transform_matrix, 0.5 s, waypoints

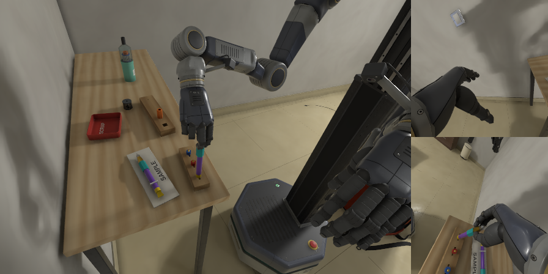R 513 59 947, 0 4 -100, 0 100 4, 8, tips 14 35 124, 24 58 125, 6 58 125, -10 41 58, -21 40 53. L 377 331 1044, 34 -7 -94, -78 -58 -24, 96, tips 15 12 123, 21 -106 124, 4 -106 125, -13 -107 122, -28 -104 102. Base. Camera 629 454 1323, -23 -71 -66, -97 25 7
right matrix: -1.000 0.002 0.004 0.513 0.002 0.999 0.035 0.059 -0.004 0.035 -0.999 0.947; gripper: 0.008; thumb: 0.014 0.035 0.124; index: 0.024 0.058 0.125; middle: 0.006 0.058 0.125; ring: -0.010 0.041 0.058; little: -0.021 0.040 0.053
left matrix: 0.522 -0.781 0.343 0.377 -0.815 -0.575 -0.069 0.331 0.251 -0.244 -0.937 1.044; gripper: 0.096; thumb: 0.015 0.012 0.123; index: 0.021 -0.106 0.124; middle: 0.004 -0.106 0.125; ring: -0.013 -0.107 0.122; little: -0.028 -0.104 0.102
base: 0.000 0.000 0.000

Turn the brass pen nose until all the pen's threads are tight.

right matrix: -1.000 0.008 0.003 0.513 0.008 0.999 0.033 0.060 -0.003 0.033 -0.999 0.949; gripper: 0.012; thumb: 0.014 0.032 0.124; index: 0.024 0.060 0.125; middle: 0.006 0.060 0.125; ring: -0.010 0.041 0.057
left matrix: 0.522 -0.781 0.344 0.377 -0.815 -0.575 -0.068 0.331 0.251 -0.245 -0.937 1.044
